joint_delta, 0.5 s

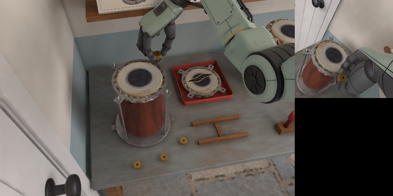R joints -20 39 67 38 -103 -80, 603 326 292, 0 0 -100, -34 94 0, 18, tips 20 38 148, 31 74 149, 8 74 149, -14 52 67. Torso joints 760. Base. Camera 32 329 795, 61 4 -79, 2 -100 -3

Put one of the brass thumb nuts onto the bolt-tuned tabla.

R475364737359652924485t500517495i499492497m500492497r500500500 B500500500
